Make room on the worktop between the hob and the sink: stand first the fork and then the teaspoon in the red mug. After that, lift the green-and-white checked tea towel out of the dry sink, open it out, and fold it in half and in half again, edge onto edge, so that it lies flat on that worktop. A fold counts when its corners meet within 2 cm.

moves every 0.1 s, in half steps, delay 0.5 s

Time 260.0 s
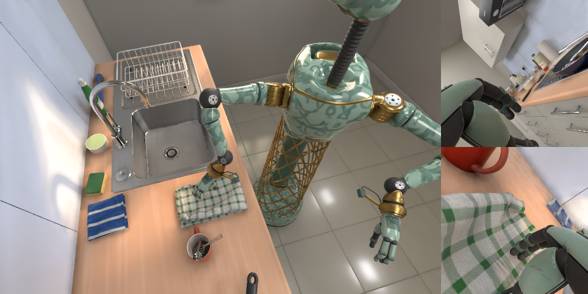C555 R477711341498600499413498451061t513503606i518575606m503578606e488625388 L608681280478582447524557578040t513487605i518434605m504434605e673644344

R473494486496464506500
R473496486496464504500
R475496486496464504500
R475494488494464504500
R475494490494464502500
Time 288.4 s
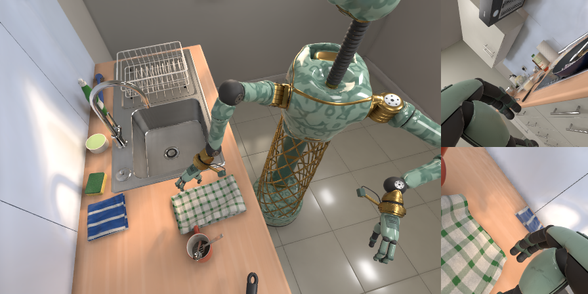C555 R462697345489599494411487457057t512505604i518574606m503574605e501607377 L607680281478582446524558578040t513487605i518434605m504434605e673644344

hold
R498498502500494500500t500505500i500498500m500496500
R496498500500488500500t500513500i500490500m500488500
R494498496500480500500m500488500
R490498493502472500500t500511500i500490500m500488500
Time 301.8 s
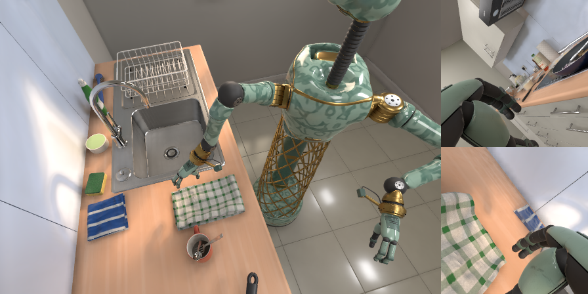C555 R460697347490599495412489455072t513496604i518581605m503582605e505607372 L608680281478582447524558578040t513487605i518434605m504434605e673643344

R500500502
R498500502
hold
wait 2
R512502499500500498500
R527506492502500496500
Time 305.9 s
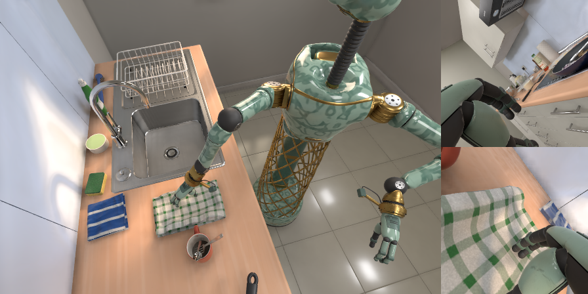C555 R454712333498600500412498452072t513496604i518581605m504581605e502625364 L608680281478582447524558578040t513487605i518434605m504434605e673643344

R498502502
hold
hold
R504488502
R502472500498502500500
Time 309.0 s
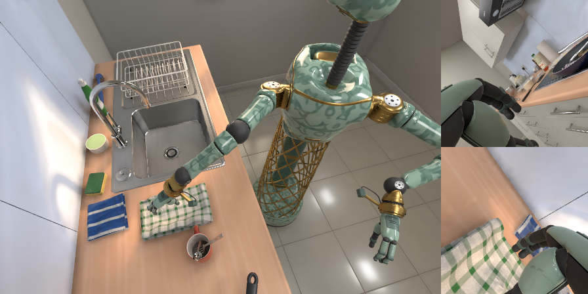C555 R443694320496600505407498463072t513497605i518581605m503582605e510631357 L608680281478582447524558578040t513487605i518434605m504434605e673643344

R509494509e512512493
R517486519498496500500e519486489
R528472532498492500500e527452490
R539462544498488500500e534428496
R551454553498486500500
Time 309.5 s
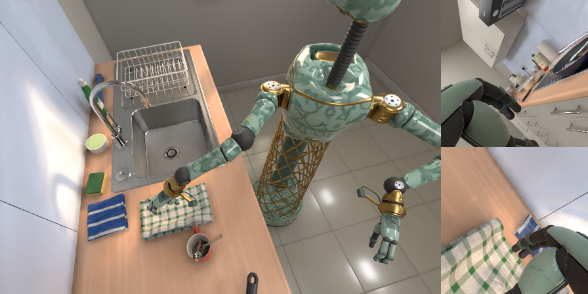C555 R443694320496600505407498462072t513497605i518581605m503582605e513637354 L608680281478582447524558578040t513487605i518434605m504434605e673643344

R558450562498484500500
R562448566498482498500
R562448566498480498500e532422536
R560448566498480498500e540438532
R558448564498482498500
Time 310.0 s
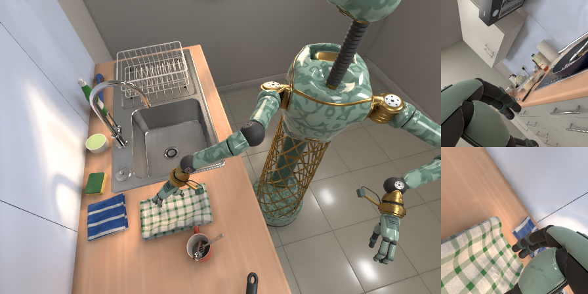C555 R451686328495600503411497455072t513497605i518581605m503582605e521620353 L608680281478582447524558578040t513487605i518434605m504434605e673643344

R556452560496482498500
R551456555498484498500
R539464544498486498500
R528476532500490496500
R515488519
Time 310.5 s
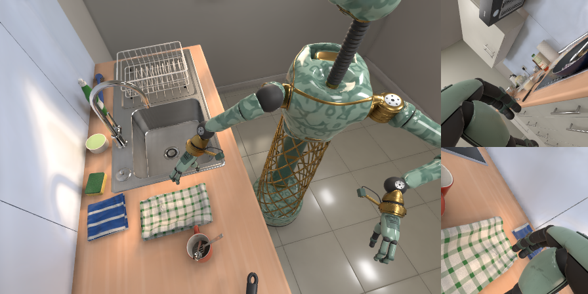C555 R468671345496600499420496440072t513497605i518581605m503582605e531598364 L608680281478582447524558578040t513487605i518434605m504434605e673643344

R504496506500498498500
hold
R498500502500500500500
R500500504
hold
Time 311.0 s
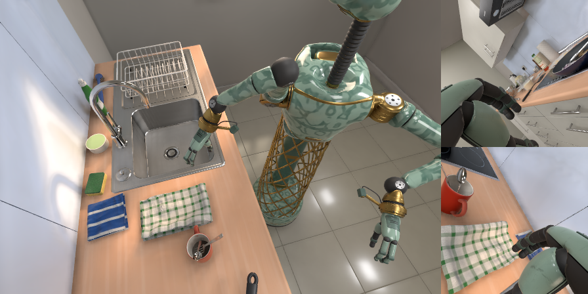C555 R477662355497600497427496432072t513497605i518581605m503582605e538590373 L608680281478582447524558578040t513487605i518434605m504434605e673643344

R500500504
R498500504
hold
R498502502
hold
hold
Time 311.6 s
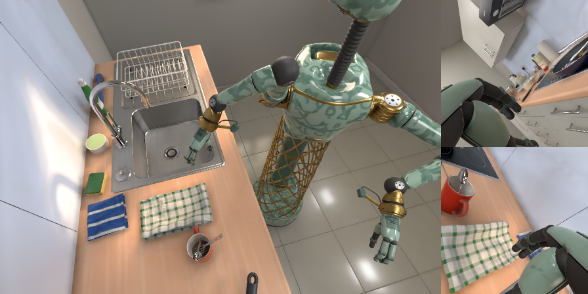C555 R477662355497600497427496432072t513497605i518581605m503582605e538590373 L608680281478582447524558578040t513487605i518434605m504434605e673643344

hold
hold
hold
R500500504
hold
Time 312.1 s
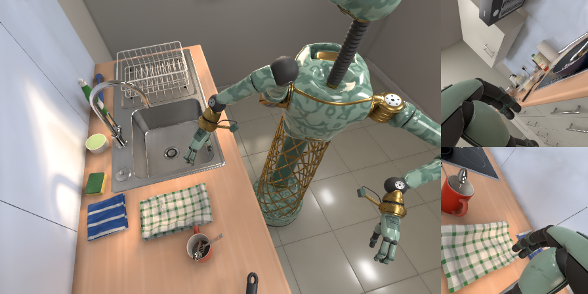C555 R477662355497600497427496432072t513497605i518581605m503582605e538590373 L608680281478582447524558578040t513487605i518434605m504434605e673643344

hold
hold
hold
hold
hold
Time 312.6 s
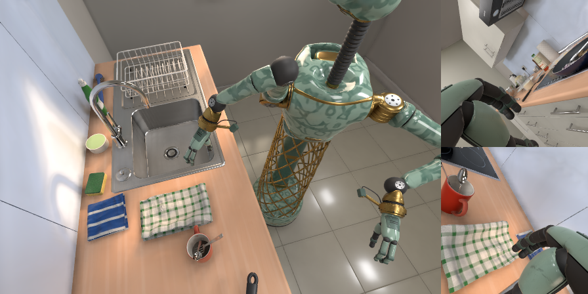C555 R477662355497600497427496432072t513497605i518581605m503582605e538590373 L608680281478582447524558578040t513487605i518434605m504434605e673643344

hold
hold
hold
hold
hold
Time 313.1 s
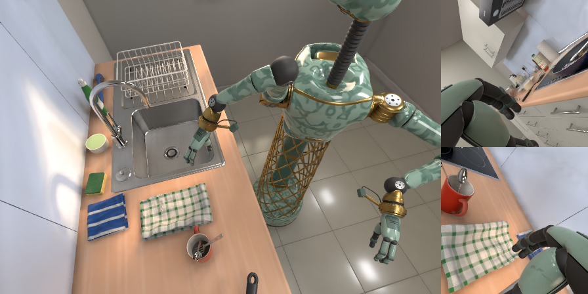C555 R477662355497600497427496432072t513497605i518581605m503582605e538590373 L608680281478582447524558578040t513487605i518434605m504434605e673643344

done
